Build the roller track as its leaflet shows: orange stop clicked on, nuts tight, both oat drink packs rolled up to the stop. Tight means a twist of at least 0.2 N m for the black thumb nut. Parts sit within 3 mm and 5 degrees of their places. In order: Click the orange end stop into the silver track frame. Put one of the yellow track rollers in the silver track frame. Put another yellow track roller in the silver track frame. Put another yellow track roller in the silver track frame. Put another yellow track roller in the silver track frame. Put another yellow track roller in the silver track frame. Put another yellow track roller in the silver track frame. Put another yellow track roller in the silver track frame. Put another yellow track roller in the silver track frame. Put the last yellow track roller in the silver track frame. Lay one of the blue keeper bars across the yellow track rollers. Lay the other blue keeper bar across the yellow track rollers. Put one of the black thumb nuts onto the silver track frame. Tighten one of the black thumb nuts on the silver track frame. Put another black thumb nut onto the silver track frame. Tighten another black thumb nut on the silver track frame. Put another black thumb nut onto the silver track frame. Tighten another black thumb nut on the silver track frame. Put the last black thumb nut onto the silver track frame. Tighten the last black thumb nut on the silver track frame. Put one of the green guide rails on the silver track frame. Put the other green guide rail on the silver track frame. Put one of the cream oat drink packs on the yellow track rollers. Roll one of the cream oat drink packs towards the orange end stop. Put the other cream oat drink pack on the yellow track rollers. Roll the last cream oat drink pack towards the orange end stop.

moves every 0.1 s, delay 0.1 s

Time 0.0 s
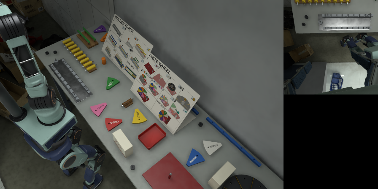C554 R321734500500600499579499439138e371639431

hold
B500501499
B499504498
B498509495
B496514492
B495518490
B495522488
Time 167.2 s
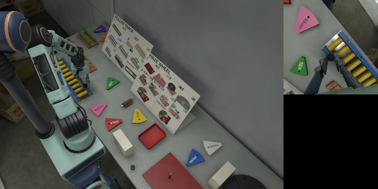C554 R409786479500600500402500482025e394647424

R501501500500497500510
R501501500500492500509
R501501500500472500500
R501501500500451500500
R501501501500441500500
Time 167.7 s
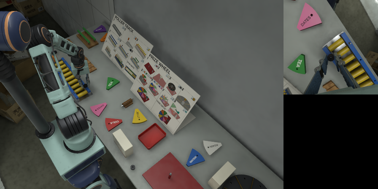C554 R409786479500600500410500456026e399646425

R500500501500439500500
R500500501500440500500
R500500500500440500500
R500500501500441500500
R500499501500441500500
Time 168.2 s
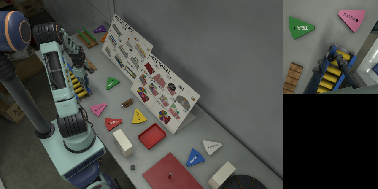C554 R410786479500600500501500400034e410644427

R500500501500440500500
R500500500500441500500
R499500500500441500500
R499500500500442500500
R500501500500441500500
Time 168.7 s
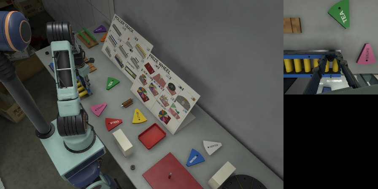C554 R409786479500600500590500457034e421644429

R500500500500440500500
R500500500499442500500
R499500499499441499500
R499500500500442500500
R500500499500440500500
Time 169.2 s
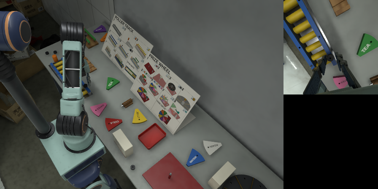C554 R409786479500600500578500562034e432646430

R501500499500441500500
R500500500500441500500
R499500500499441499500
R500500499499441499500
R500500499500441500500
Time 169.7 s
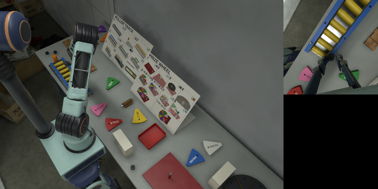C554 R408786479500600500480500598034e444650432

R500501499500440500500
R500501500499441500500
R500500500499445500483
R501500500500467500500
R500500500500495500500
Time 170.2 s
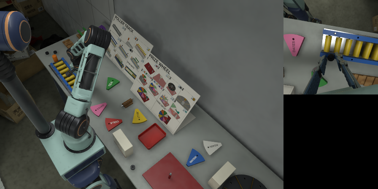C554 R408786479500600500405500532027e454655433

R501500499500526500500
R501500499500549500500
R500500499500559500500
R500500500500560500500
R500501500501560500500
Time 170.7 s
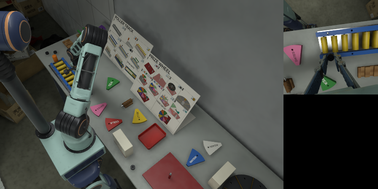C554 R408786479500600500446500584025e446651432

R500501500501559500500
R501501500501560500500
R501501500501560500500
R501501501501560500500
R501501501501560500500
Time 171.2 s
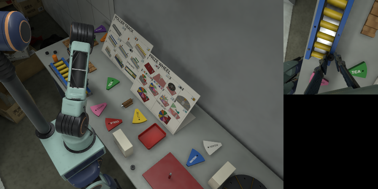C554 R409786479500600500551500586025e434647431

R501501501501560500500
R501501501500559500500
R501501501500558500500
R501501501500558500500
R502501501500559500500
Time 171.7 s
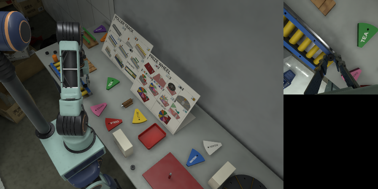C554 R409786479500600500600500492025e423644429

R502501501500560500500
R502501500500560500500
R502501500501560500500
R502501500500559500500
R502501500500560500500
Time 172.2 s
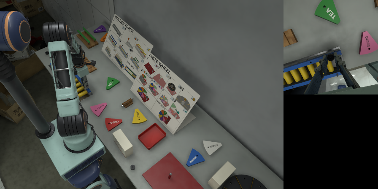C554 R409786479499600500536500407025e412644427

R502501500500558499500
R502501499500559499500
R502501499500559499500
R501501499499558499500
R501501499499560500500
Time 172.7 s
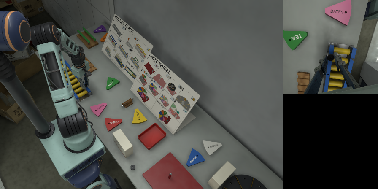C554 R409786479500600501433500426025e400646425

R501501499499556500500
R501500499499535500500
R501500499499513500500
hold
hold
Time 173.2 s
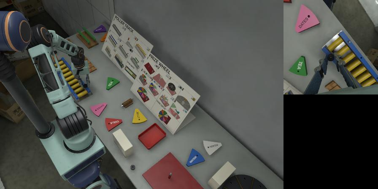C554 R409786479500600500402500480025e394648424

R501500500500501500510
R501500500500501500509
hold
hold
hold
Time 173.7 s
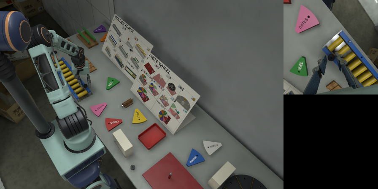C554 R409786479500600500402500481034e395648425

hold
hold
hold
R499501500
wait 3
R500499500500500500483
hold
R500500500
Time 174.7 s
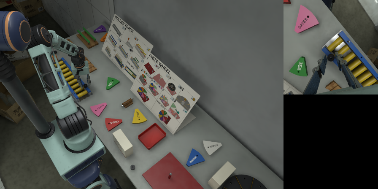C554 R409786479500600500402500481028e394648424

hold
hold
hold
R500500500500501500500
R500500500500505500490
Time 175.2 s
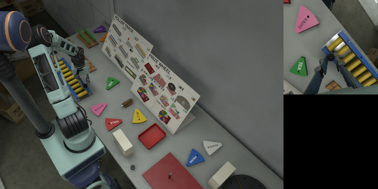C554 R409786479500600500402500481025e394648425

R500500500500511500500
R500500500500514500500
R500500500500514500500
R500500500500509500500
hold
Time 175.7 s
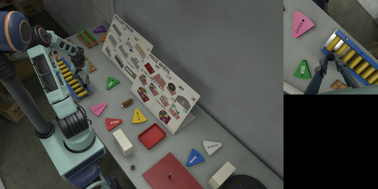C554 R409786479500600500400500500024e392648424

hold
R500500500500498500510
R500500500500494500500
R500500500500481500500
R501500500500467500500
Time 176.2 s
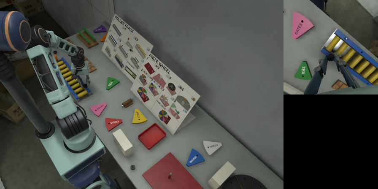C554 R409786479500600500400500494034e394648424

R501500500500460500500
R500500500500463500483
R499500500500479500500
R500500500500498500500
R500500500500516500500
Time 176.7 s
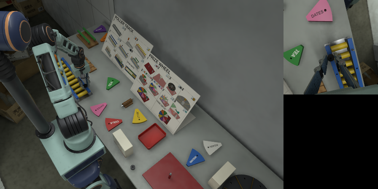C554 R409786479500600500418500443024e399646425

R500500500500526500500
R500500500500519500500
R500500500500508500490
hold
hold
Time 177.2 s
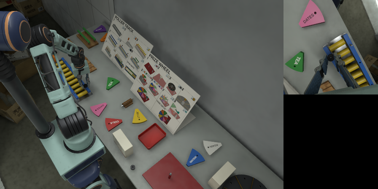C554 R409786479500600500407500464023e396647425

hold
hold
R500500500500502500511
hold
hold
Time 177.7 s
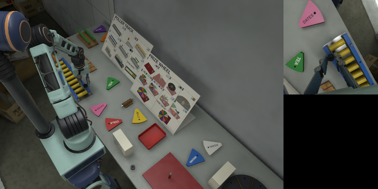C554 R409786479500600500406500466035e396647425

R500500500500500500500
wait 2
R500492500
R500485500
R500482500
R500485499
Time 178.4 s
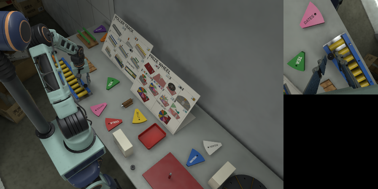C554 R409782479500600500406500466034e396644422

R500491500
hold
R500500500
hold
hold
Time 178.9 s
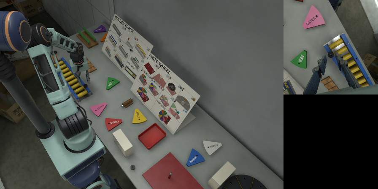C554 R409779479500600500406500466034e396643420

B499502500
B497506500
B495510500
B494514500
B492518500
B490521500
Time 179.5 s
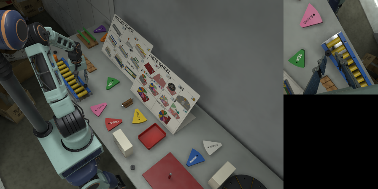C554 R405779481500600500406500466034e391643424

B489524500
B488527500
B486530500
B485532500
B484535500
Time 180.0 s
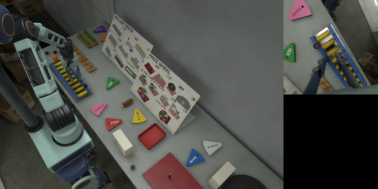C554 R391779489500600500406500466034e376643431

B483536501
B483537501
B483539500
B483539500
B482538500
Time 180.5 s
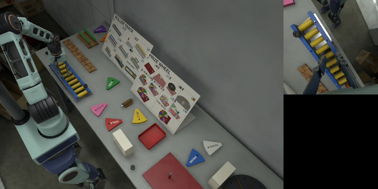C554 R371779499500600500406500466034e356643442

B482537500
B483537500
B484536500
B485533500
B486531500
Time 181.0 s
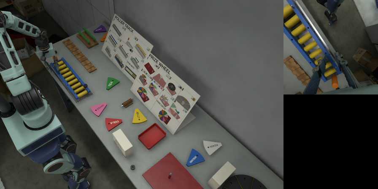C554 R351779510500600500406500466034e337643452

B487529500
B488526500
B489523500
B491519500
B493516500
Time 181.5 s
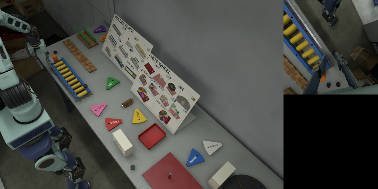C554 R337779517500600500406500466034e323643459

B495512500
B496508500
hold
hold
hold
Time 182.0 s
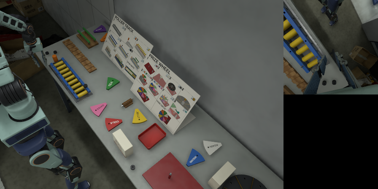C554 R333779519500600500406500466034e320643461

hold
hold
R501499506500489500500
R501498514500477500500
R502497522500464500500
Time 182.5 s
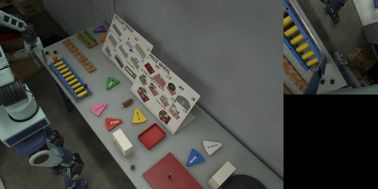C554 R333778522500600500413500450034e322644462

R502496527500454500500
R503495530501449500500
R503496532501447500500
R503497532501446500500
R503499532501446500500
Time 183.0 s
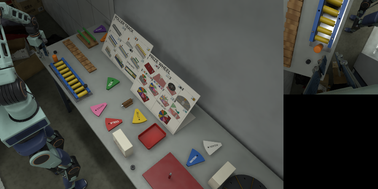C554 R335777538500600500490500401034e332648471

R503500532500446500500
R502501533500445500500
R502505532501445500500
R502510532501445500500
R502516532501446500500
